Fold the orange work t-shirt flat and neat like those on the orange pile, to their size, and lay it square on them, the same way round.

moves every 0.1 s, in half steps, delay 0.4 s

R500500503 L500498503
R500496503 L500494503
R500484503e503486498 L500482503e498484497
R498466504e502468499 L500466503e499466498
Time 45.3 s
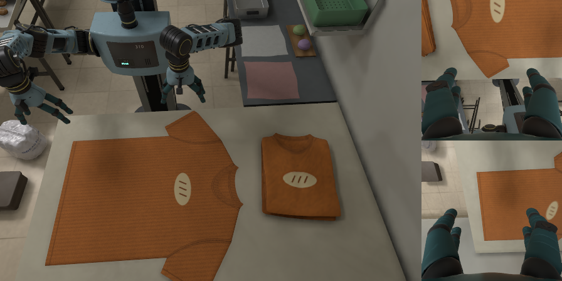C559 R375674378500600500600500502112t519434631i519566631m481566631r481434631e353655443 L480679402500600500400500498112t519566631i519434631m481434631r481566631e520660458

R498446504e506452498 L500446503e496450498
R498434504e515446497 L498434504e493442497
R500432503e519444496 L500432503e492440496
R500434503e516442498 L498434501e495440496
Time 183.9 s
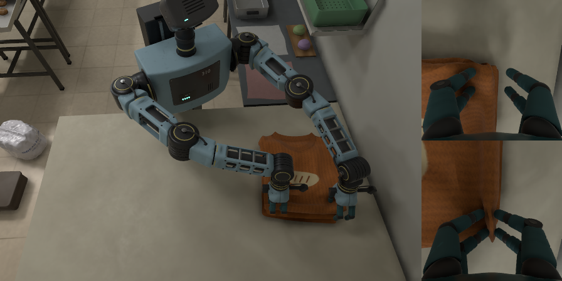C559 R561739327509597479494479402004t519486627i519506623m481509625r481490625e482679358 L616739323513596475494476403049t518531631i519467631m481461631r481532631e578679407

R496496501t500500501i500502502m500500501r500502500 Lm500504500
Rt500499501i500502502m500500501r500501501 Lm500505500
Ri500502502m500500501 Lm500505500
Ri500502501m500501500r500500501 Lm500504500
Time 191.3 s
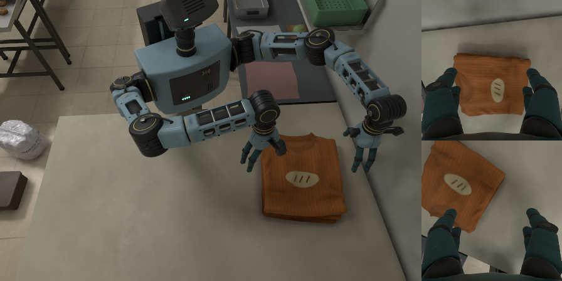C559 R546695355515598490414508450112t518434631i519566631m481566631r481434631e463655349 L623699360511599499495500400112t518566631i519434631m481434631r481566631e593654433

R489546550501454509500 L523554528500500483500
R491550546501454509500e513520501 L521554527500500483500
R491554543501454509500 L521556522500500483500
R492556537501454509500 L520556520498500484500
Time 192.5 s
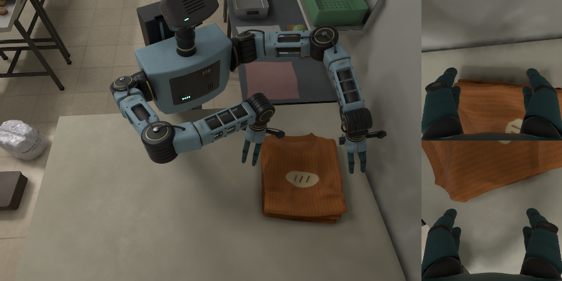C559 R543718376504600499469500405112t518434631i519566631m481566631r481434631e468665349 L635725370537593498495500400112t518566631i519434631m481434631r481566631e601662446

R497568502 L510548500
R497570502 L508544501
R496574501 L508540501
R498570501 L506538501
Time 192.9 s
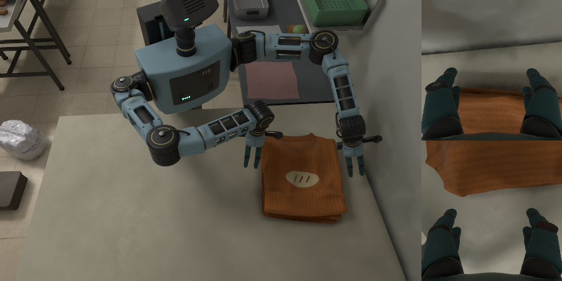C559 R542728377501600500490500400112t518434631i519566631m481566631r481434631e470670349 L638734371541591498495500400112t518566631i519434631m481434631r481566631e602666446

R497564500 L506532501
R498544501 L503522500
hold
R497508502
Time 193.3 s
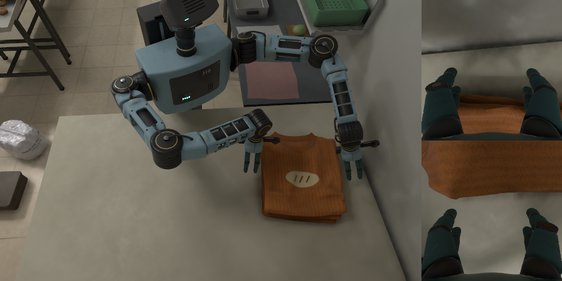C559 R542739377500600500495500400112t518434631i519566631m481566631r481434631e471675349 L640741371541591498495500400112t518566631i519434631m481434631r481566631e602670445

hold
hold
hold
hold
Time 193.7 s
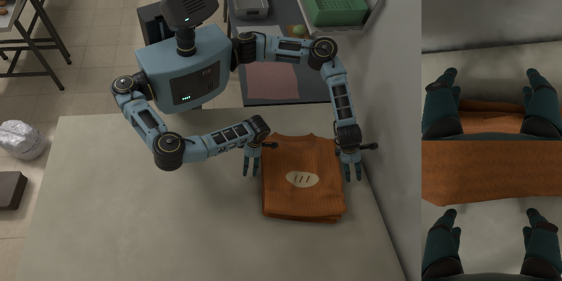C559 R542746377500600500495500400112t518434631i519566631m481566631r481434631e472679350 L641745371541591498495500400112t518566631i519434631m481434631r481566631e602671444

hold
L499498498
R500500500
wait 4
R498498501 L496496501
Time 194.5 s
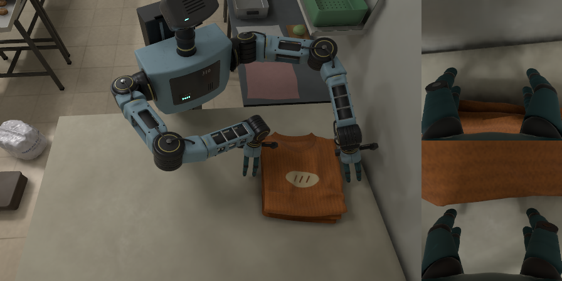C559 R542747377500600500495500400112t518434631i519566631m481566631r481434631e472679349 L641745370541591497495499400112t518566631i519434631m481434631r481566631e602671443

R500498500 L493496500
R503498500 L491496501
R506498501 L488498501
R507498500 L487498502
R507498500 L485498503
R507498500 L484498502
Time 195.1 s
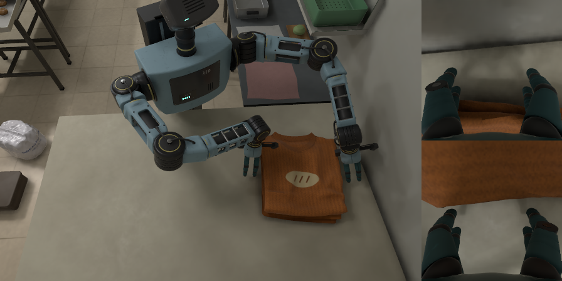C559 R543747377500600500495500400112t518434631i519566631m481566631r481434631e472679350 L641745370541591497495499400112t518566631i519434631m481434631r481566631e602671443

R508498501 L484496502
R508498501 L484496502
R510498500 L484496502
R510496500 L482496503
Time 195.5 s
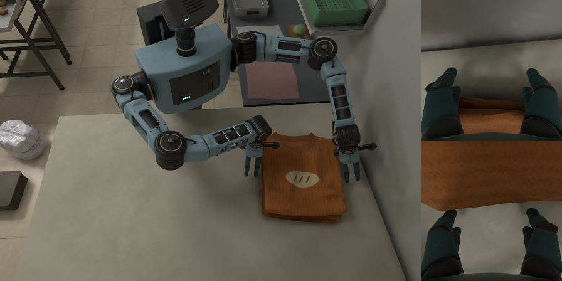C559 R544747377500600500495500400112t518434631i519566631m481566631r481434631e473679350 L639745370541591497495499400112t518566631i519434631m481434631r481566631e602671444

R510496500 L482496503
R510494500 L482494503501500502500
R509492499 L484494502
R507492500 L484492502501498504500
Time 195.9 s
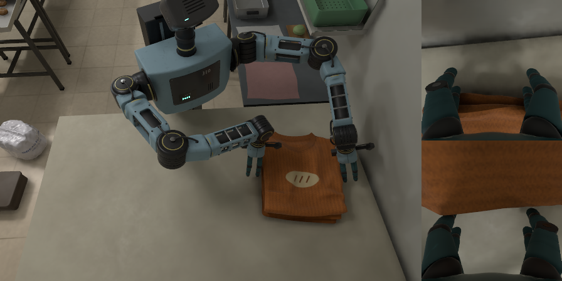C559 R546746377500600500495500400112t518434631i519566631m481566631r481434631e474680351 L637744370541591497495499400112t518566631i519434631m481434631r481566631e602671444

R507490500 L484490502
R508490501 L484490502501498504500
R508492501 L484490502
R508494501 L484492502500498503500
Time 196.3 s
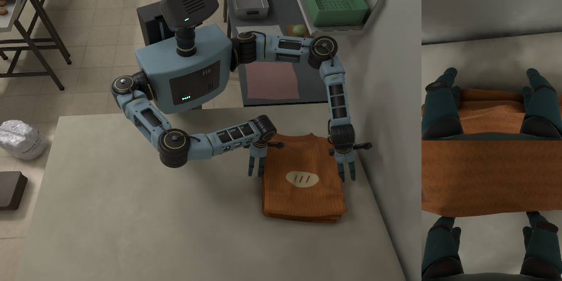C559 R547746377500600500495500400112t518434631i519566631m481566631r481434631e476680352 L635744371541591498495500400112t518566631i519434631m481434631r481566631e602671445

R509496499 L484494502500498503500
R507496500 L485496503501498504500
R507496500500502500500 L485496503501498504500
R507496500 L487496502501498504500
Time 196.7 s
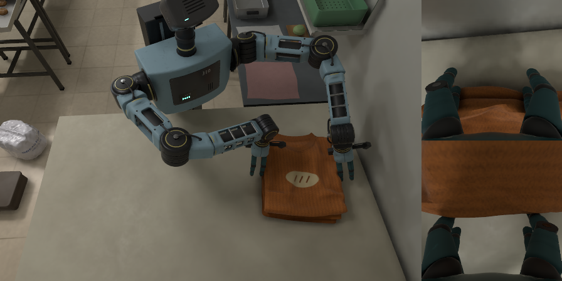C559 R549745377500600500495500400112t518434631i519566631m481566631r481434631e477679353 L633743371539592498496500400112t518566631i519434631m481434631r481566631e602670445

R507498500 L487496502501498504500
R506498501500502500500 L488498501
R504500502 L488498501500498503500
hold
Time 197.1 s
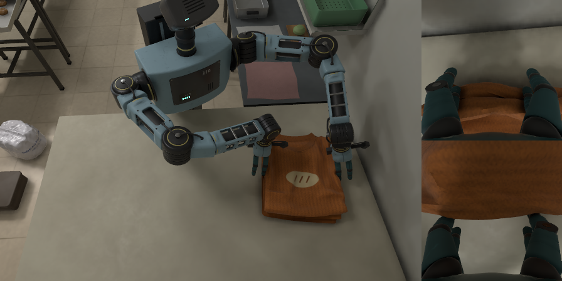C559 R551744377500600500495500400112t518434631i519566631m481566631r481434631e478679354 L631742371537593499497500400112t518566631i519434631m481434631r481566631e602670445

R500500500 Lm500501499
hold
hold
Rt501501500 Lm500501500
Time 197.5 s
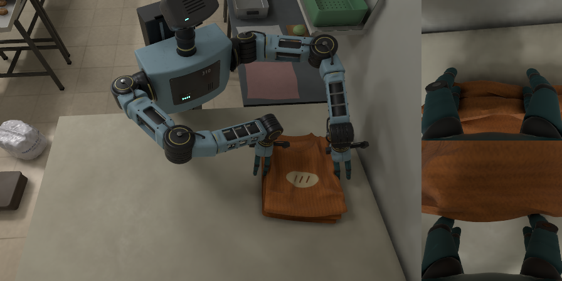C559 R552744377500600500494500400112t518434631i519566631m481566631r481434631e479679355 L630742371535594499497500400112t518566631i519434631m481434631r481566631e602670445

Lm500501501
hold
R496500501 L500500500
R491500501 L503500500499500498500
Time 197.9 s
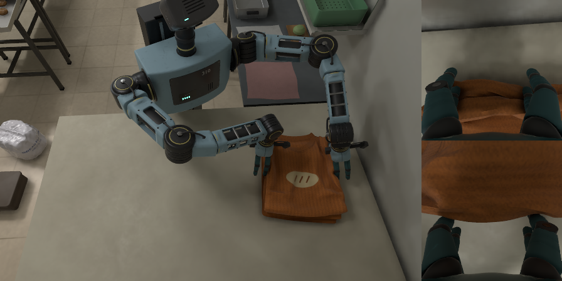C559 R552744377500600500494500400112t519434631i519566631m481566631r481434631e479679356 L629742371535594499498500400112t518566631i519434631m481434630r481566631e602670445

R488502501499500498500 L507502500m500501501
R484502502499498498500 L510502500499502496500
R483504500 L514502500499502496500m500502501
R481504501500498500500 L516502501498502494500
R481502501 L517502500498502494500m500503501
R480500502 L517500500
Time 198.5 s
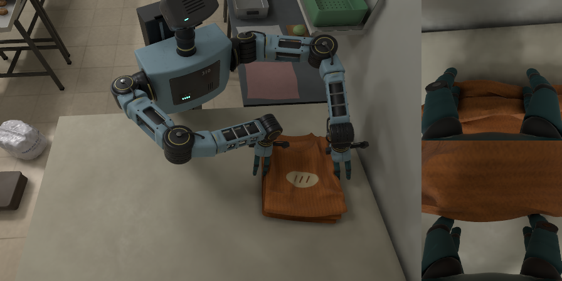C559 R552744377500600500494500400112t519434631i519566631m481566631r481434631e479679355 L630742371535594499498500400112t518566631i519434631m481433631r481566631e602670445

R480498502t499500500 L516498498499502496500m500501500
R477498502 L516496498499502496500m500499500
R478498501 L517496500
R480498502 L516498501499502496500
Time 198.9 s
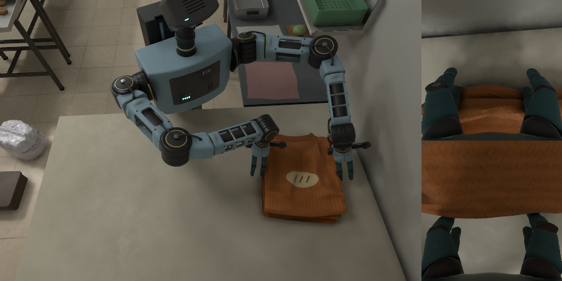C559 R549745377500600500494500400112t519434631i519566631m481566631r481434631e477679353 L633743371537593499497500400112t518566631i519434631m481435631r481566631e602670445

R481498501 L516498501
R481500501 L513498501
R484500502 L513496501500502497500
R485500503 L510496500
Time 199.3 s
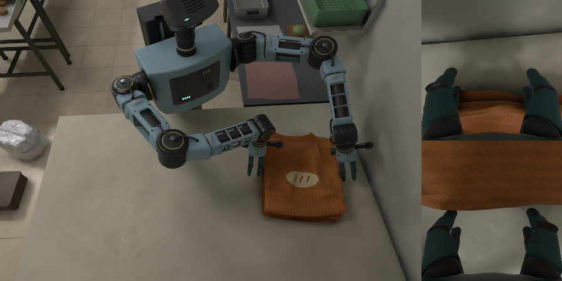C559 R546745377501600500495500400112t518434631i519566631m481566631r481434631e474679352 L636743370539592498496500400112t518566631i519434631m481434631r481566631e602671445

hold
hold
R496498501
hold
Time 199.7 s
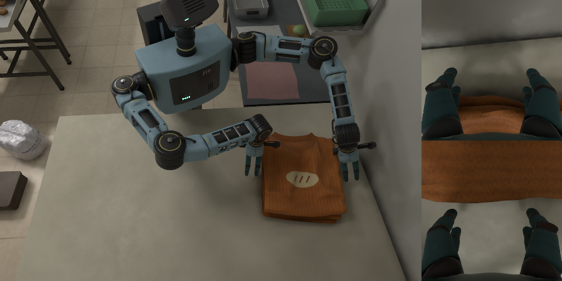C559 R544745377500600500495500400112t518434631i519566631m481566631r481434631e473679350 L638743370540592498495500400112t518566631i519434631m481434631r481566631e602671444

hold
L497496507t500487500i500512500m500512500r500488500
L499494513
L500490520498500501500t500488500i500511500m500510500r500490500
L499488523t500490500i500511500m500510499r500490499
L499486523500500503500t500495500i500504500m500509499r500491499
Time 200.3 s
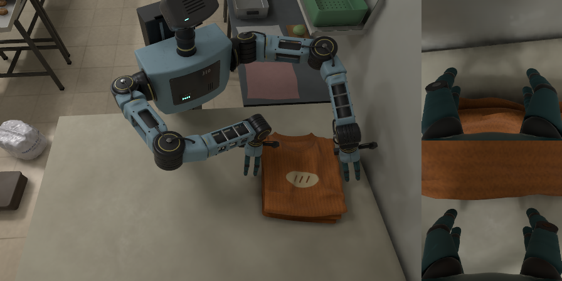C559 R543745377500600500495500400112t518434631i519566631m481566631r481434631e472678350 L639743370541591498494500400112t518566631i519434631m481434631r481566631e602671444

L499488526t500496500i500504500m500503500r500497500
L499488523502500503500t501500500i500499500
L499490523501500504500t500492500i500511500m500510500r500490500
L497490517501500504500t500499500i500503500m500503500r500497500
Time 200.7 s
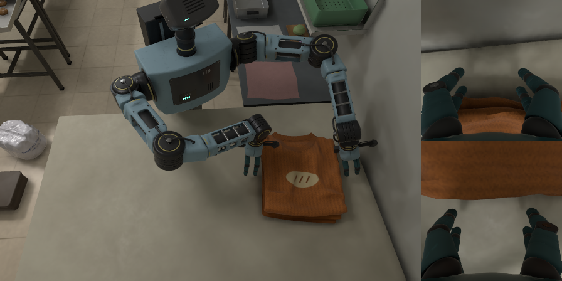C559 R543745377500600500495500400112t518434631i519566631m481566631r481434631e472678350 L639742373540591497494499400086t518550631i519448631m481447632r481553632e603671447

L497494512501500504500t500491500i500514500m500514500r500487500
L493496507500500507500t500503500i500498500m500498500r500502500
L491498504501500509500
L487498502501500512500
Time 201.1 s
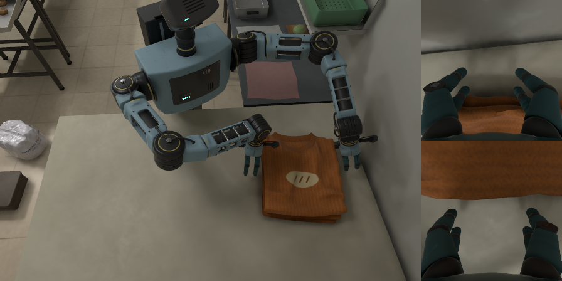C559 R543745377500600500495500400112t518434631i519566631m481566631r481434631e472678350 L639740376539592498494500400078t519546631i519452632m481452632r481547632e604670451

L482498503501500512500
L480498502501500512500
L478500503501500512500
L478500501501500512500
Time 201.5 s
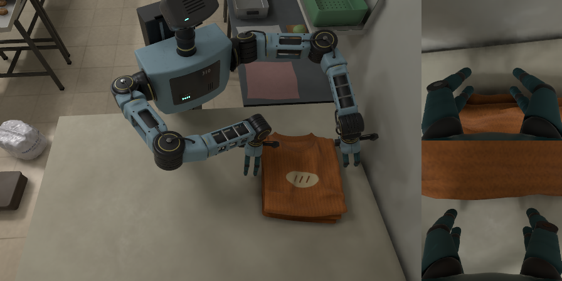C559 R543745377500600500495500400112t518434631i519566631m481566631r481434631e472678350 L639740378536593498494500400072t519544631i519457632m481457632r481543632e604670452

L478500501499500513500
L481500501501500512500
L481502501501500512500
L484502502501500512500
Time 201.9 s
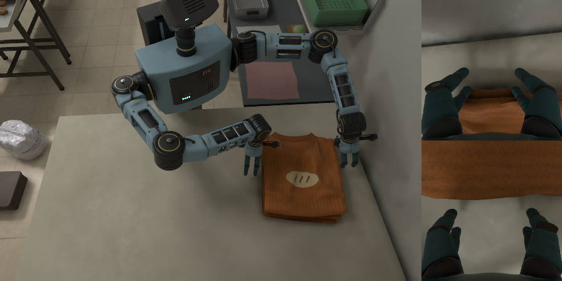C559 R543745377500600500495500400112t518434631i519566631m481566631r481434631e472678350 L636740378530596498494500400076t519546631i519454632m481455632r481545632e604670452

L484504502501500512500
L485504503500500510500
L485504503500498510500
L487504502500500507500
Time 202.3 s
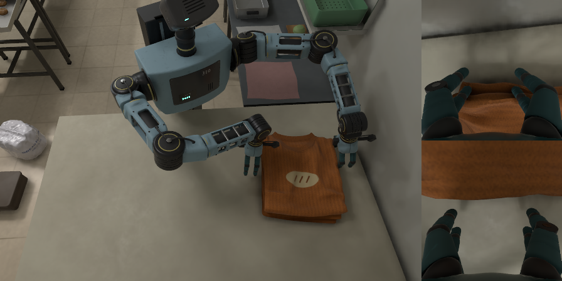C559 R543745377500600500495500400112t518434631i519566631m481566631r481434631e472678350 L634740378523597499494500400076t519546631i519454632m481454631r481545632e604671452

L488502501500500507500
L488502501500500507500
L491502501500500507500
L491502501
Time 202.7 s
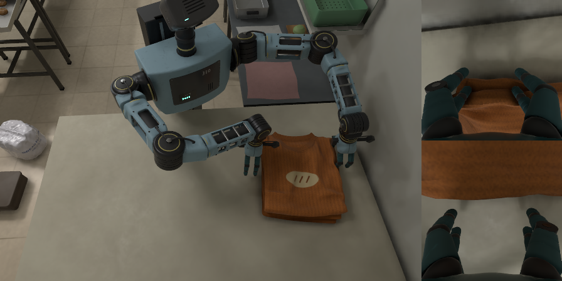C559 R543745377500600500495500400112t518434631i519566631m481566631r481434631e472678350 L631741378518598499495500400076t519546631i519454632m481454631r481545632e604671452

hold
hold
hold
L496498501m500499499r500501499e498494494
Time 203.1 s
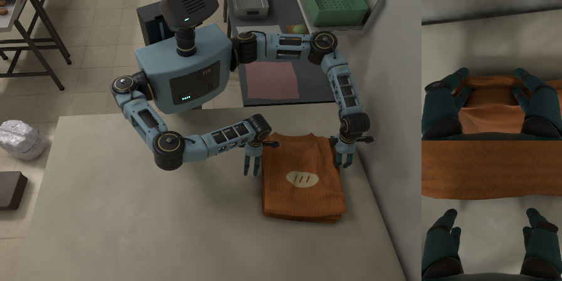C559 R543745377500600500495500400112t518434631i519566631m481566631r481434631e472678350 L630742378514599499495500400076t519546631i519454632m481454631r481545632e604672452

L494500502
L491500501
L487500502500500497500
L487500502
L486500500
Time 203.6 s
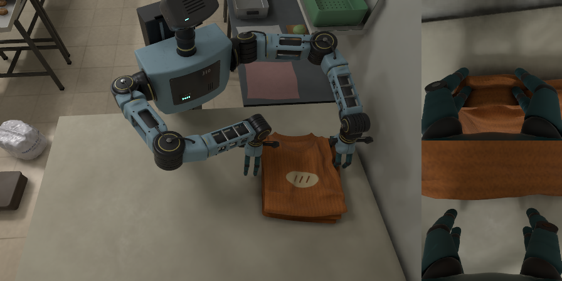C559 R543745377500600500495500400112t518434631i519566631m481566631r481434631e472678350 L629742378512599499495500400076t519546631i519454632m481454631r481546631e604672452

L486500500
L484500502499500498500
L484498502m500500501
L485498503r500500501
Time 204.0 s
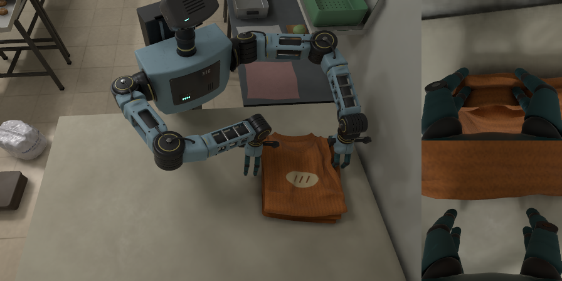C559 R543745377500600500495500400112t518434631i519566631m481566631r481434631e472679350 L628742378513599499495500400076t519546631i519454632m481454631r481546631e604671452

L484500502
L484500502
L486500500
L487500502m500501500
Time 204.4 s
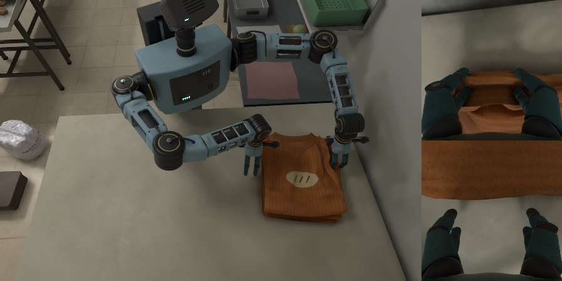C559 R543745377500600500495500400112t518434631i519566631m481566631r481434631e472679350 L626742378514599499495499400076t519546631i519454632m481453631r481546631e604671452

L487500502
hold
L491500501
hold
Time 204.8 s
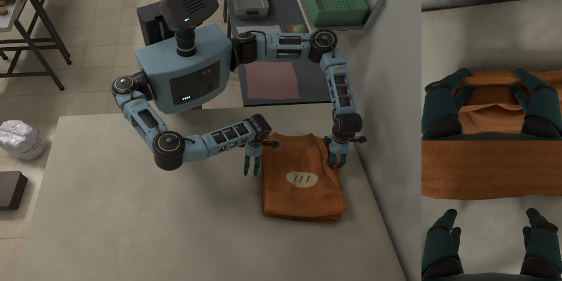C559 R543745377500600500495500400112t518434631i519566631m481566631r481434631e472679350 L624742378514599499495499400076t519546631i519454632m481453631r481546631e604671453

hold
hold
hold
hold
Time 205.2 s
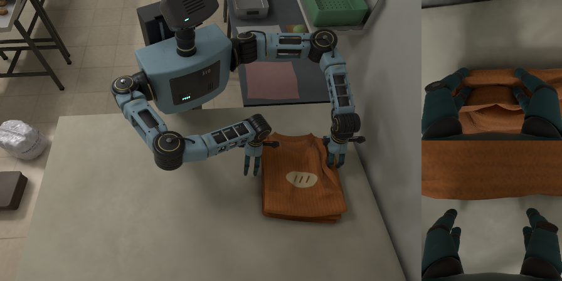C559 R543745377500600500495500400112t518434631i519566631m481566631r481434631e472679350 L623742378514599499495499400076t519546631i519454632m481454631r481546631e604671453

L498494501r500500499
L498488501500500497500
L501482502
L503478500
L506478501499500496500
L508480501500500493500
L513484501500500490500r500500501
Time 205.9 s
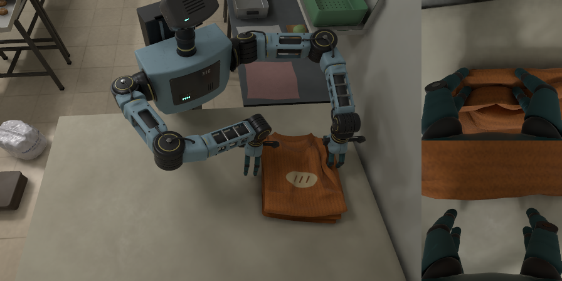C559 R543745377500600500495500400112t518434631i519566631m481566631r481434631e472679350 L623742378514599499495499400076t519546631i519454632m481454631r481546631e604671453

L517486500500500490500
L522490499499500488500
L526490499499500488500
L529492499500500486500
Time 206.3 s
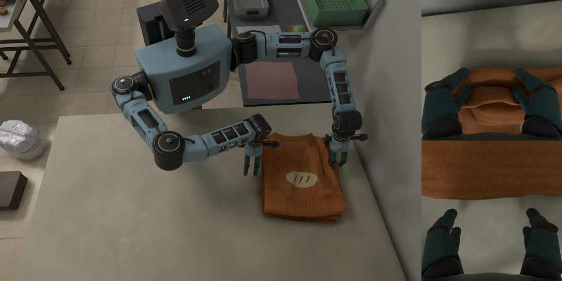C559 R543745377500600500495500400112t518434631i519566631m481566631r481434631e472679350 L624739378517599499495499400076t519546631i519454632m481454631r481546631e604670454

L529492499500500486500
L527492500500500486500
L524492500498500487500
L522492499499500488500
